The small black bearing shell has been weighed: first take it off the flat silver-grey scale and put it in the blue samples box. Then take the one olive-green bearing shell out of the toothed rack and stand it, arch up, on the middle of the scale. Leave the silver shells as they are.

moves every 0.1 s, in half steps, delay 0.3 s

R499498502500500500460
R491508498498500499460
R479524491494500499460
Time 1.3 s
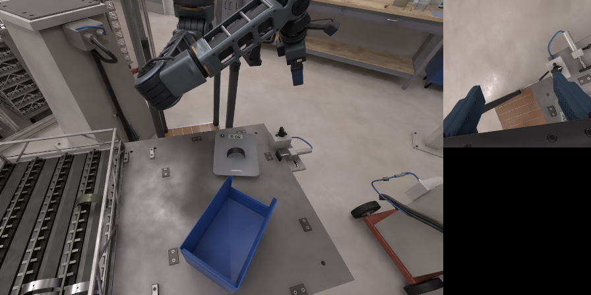C549 R561576399542585532495537407094e461572366

R465546482491500498500
R453564474487500497465
R445574468485498495500
R443578466485498495500
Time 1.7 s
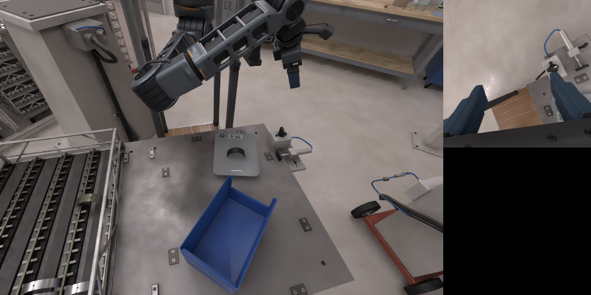C549 R558580398543586529495534406083e458574367

R441580467485500495500
R441578469483500496500
R443578468483500496500
R443578466485500495500
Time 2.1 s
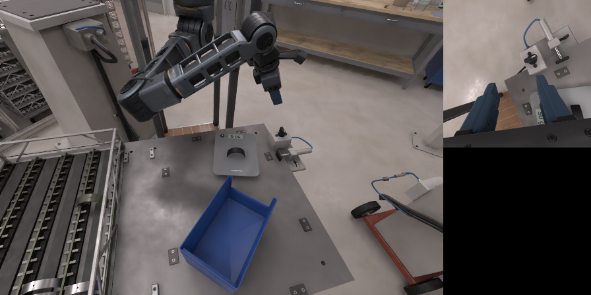C549 R548595391545587522497526403052e444587372

R443578466485502495500e438576566
R443578468485502495500e442578574
R445574468485500495500e447572579
R447570469486500495500
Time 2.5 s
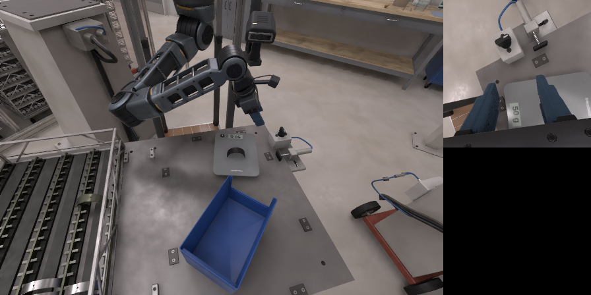C549 R534615383549587510497513401052e428603383

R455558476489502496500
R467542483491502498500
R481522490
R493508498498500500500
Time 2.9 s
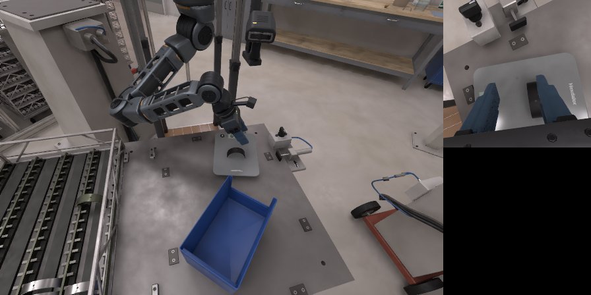C549 R522631376552585501497503400052e416619400

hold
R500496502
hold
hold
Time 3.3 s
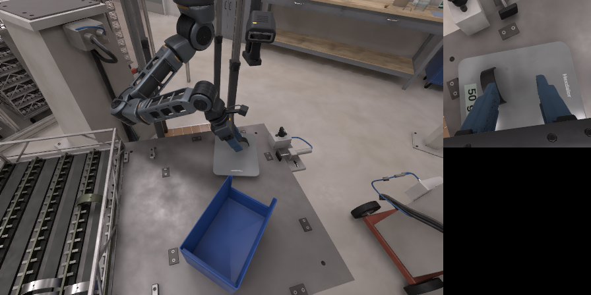C549 R519636374553585498497500400052e413623407

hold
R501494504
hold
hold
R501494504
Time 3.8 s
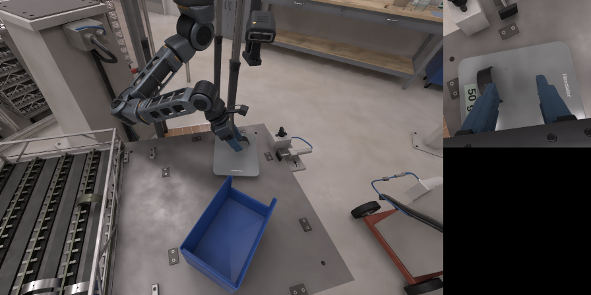C549 R519636374553585498497500400052e412623407

R501478514500496500500
R505468530500490500500
R515488552500486500500
R520516565500484500500
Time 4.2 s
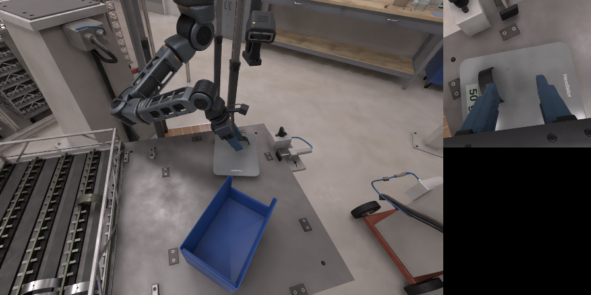C549 R519635374553585498497500400052e413623406

R521540553500484500500
R517552527500488500500
R513550511500490500500
R510536506500492500500
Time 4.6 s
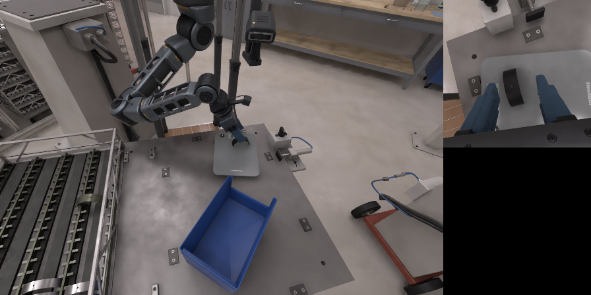C549 R522635385553585504508500400052e413623406

R505518503
hold
hold
R499498502500500500460
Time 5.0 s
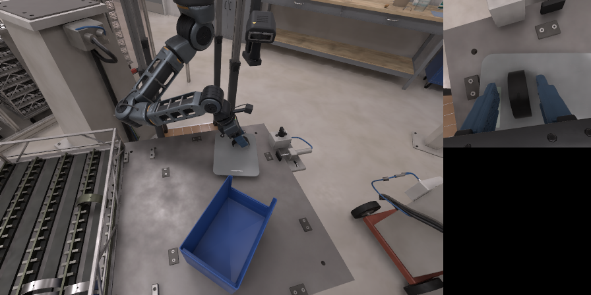C549 R525644388552585507514500401052e415628409

R499498502500500500460
R500498502500500500460
hold
R500496500500500500460
R500496502500500500460
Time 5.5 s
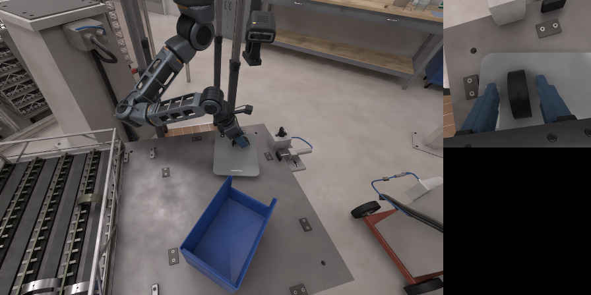C549 R525645388552585508514500401052e415629409

Re503508503
hold
hold
hold
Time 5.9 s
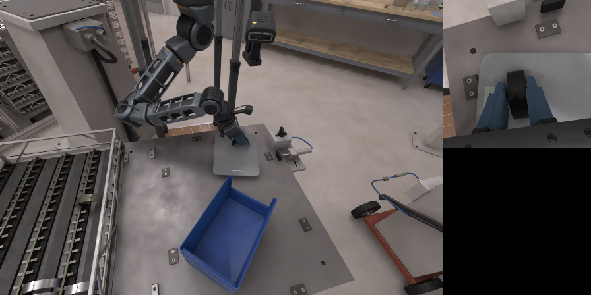C549 R525645387552585508514500401024e415629409

R500482500500508500500
R500466498500518500500
R499450496500528498500
R500440492500534498500
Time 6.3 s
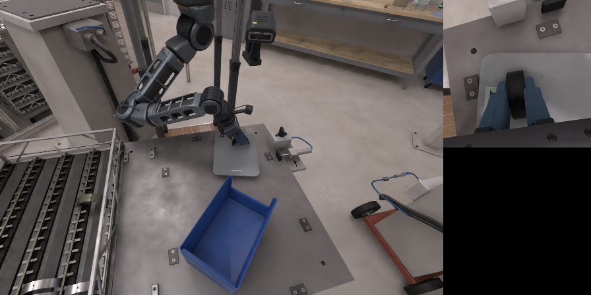C549 R525645388552585508514500401023e415630410

R498442484500536498500
R496448476500538500500
R496454466500538500500
R495460460500538498500
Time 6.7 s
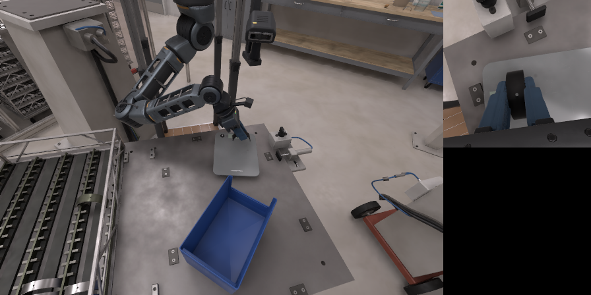C549 R525636386553585498495500400023e416627407

R494464456498538499500
R493468452498538499500
R494470448500538498500
R491474445500538500500
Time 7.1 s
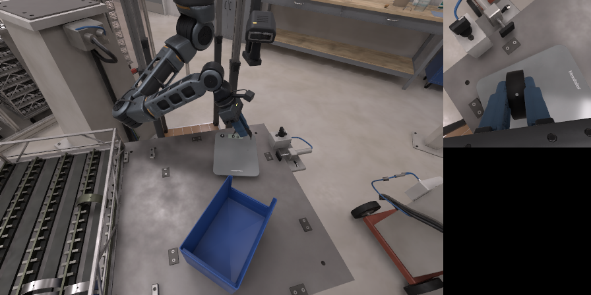C549 R524627380551584485471500404023e417622401

R490476443498538500500
R490478441498538499500
R489478439498538499500
R489480435500538500500
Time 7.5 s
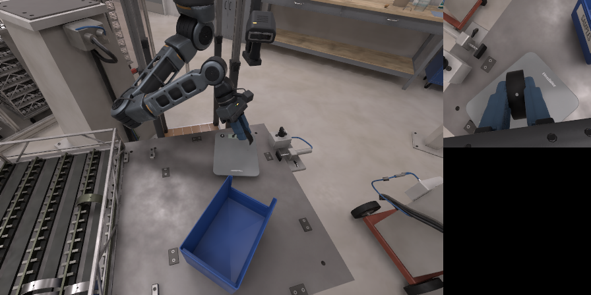C549 R522621369546584471445501416023e419617396

R489482435500538500500
R489484435498538500500e514466472
R489486435498538499500e508454473
R486486433498538499500e512458474
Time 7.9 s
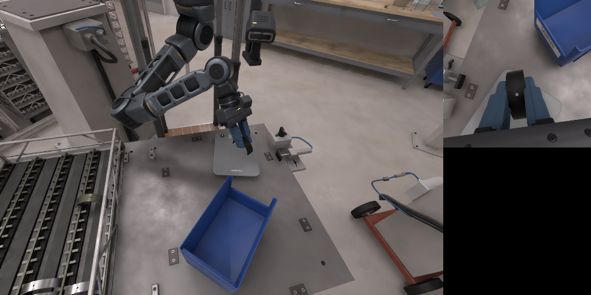C549 R520617354534584457422500438023e423612390

R486486431498538499500e517462475
R488488433498538500500e514450474
R488488433498538500500e520450473
R486488433498538500500e521450474
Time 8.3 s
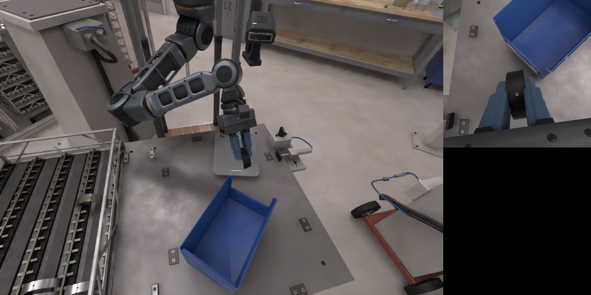C549 R517614339521583449407500462023e425604385

R487488435500538500500e523446474
R487486435500538500500e527450475
R487490437498538499500e529448477
R487490439498538499500e534454478
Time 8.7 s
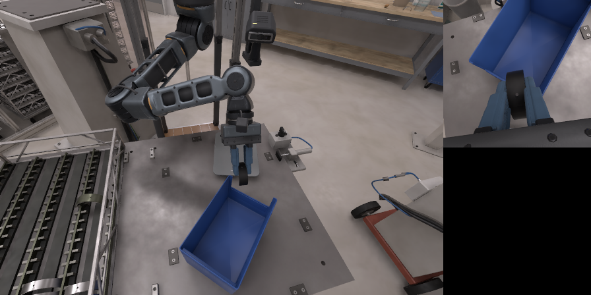C549 R514613324505583444400500490023e430594379

R486490440498538500500e542468478
R488494441498538500500e544468479
R489498447498536500500e541462482
R489500455498534500500e541472484
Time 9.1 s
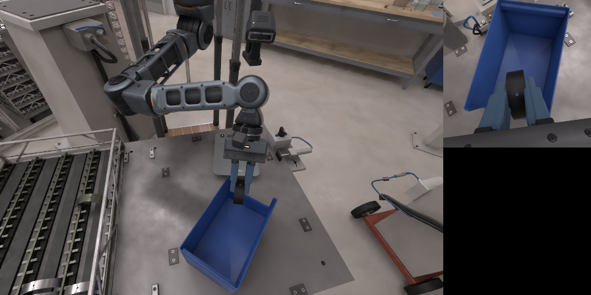C549 R511611310490583444402500519023e436583374

R492508473500526500500e534490488
R495512489500518500500e525504492
R498508499
R500500502498502500500
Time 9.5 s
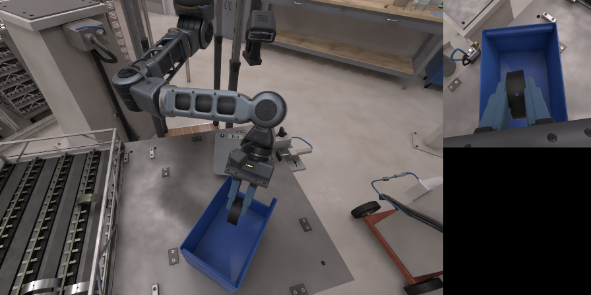C549 R508611298475582449411500545023e445577370

hold
hold
R499516502
R496538501
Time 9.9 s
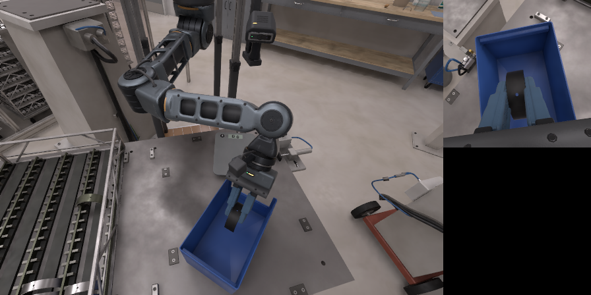C549 R508613296470582451415500552023e448577369

R494560499
R494574499
R496586501
R496586501
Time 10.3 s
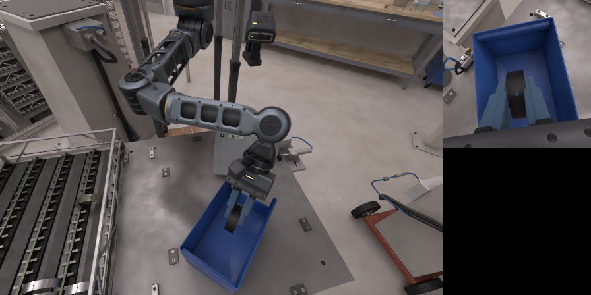C549 R508616296470582451415500552023e448580369

R496580501
R499570502
R501550504
R500530502
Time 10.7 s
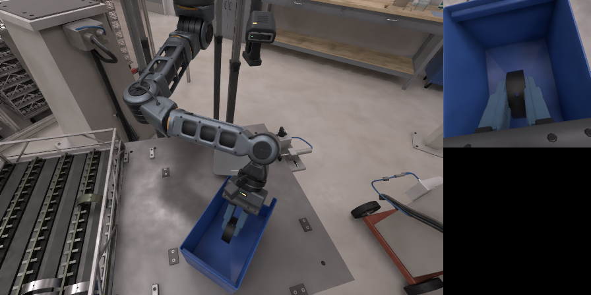C549 R506636296470582451415500552023e447589371

R500512502
hold
hold
R500500502500500500525
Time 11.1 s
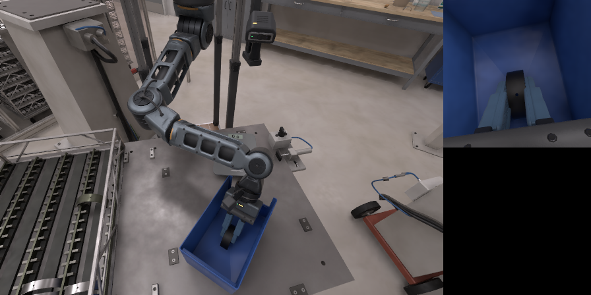C549 R506648296470582451415500552023e448595372

R500498502
hold
hold
hold
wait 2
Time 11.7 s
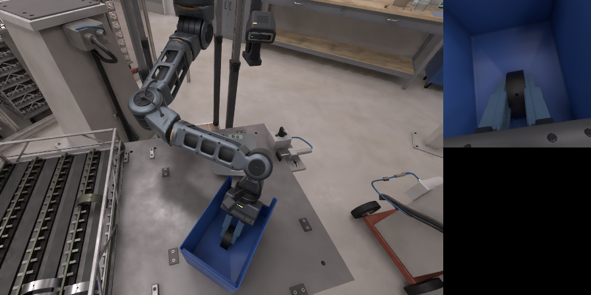C549 R506648296470582451415500552027e448596372

hold
hold
hold
R499494502
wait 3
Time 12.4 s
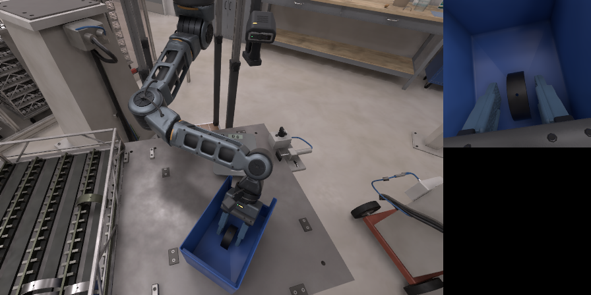C549 R506648296470582451415500552048e448596372

R499474502502502500500
R499446502502506500504
R499418502503510497500
R497400505503512497500
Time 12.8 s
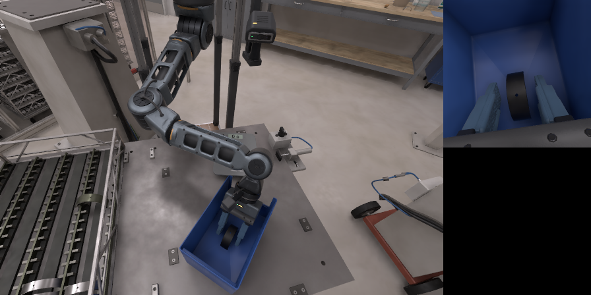C549 R506648296470582451415500552048e447596372

R491390504503514497500
R483390508503516497500e502420489
R467394510503518497500e485400495
R450402514504518499500
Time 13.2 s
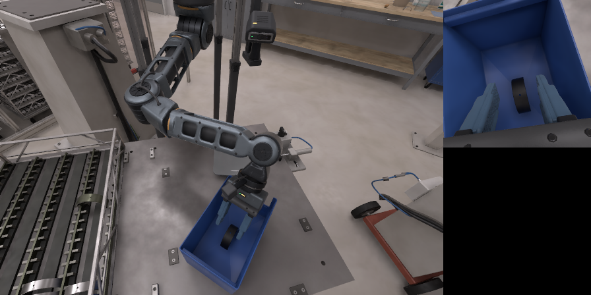C549 R506630296468583455419500558052e448588370

R429420519504520499500e459392518
R413444523501520498500e443398528
R397472527500520500500e428448536
R393502528502516500500
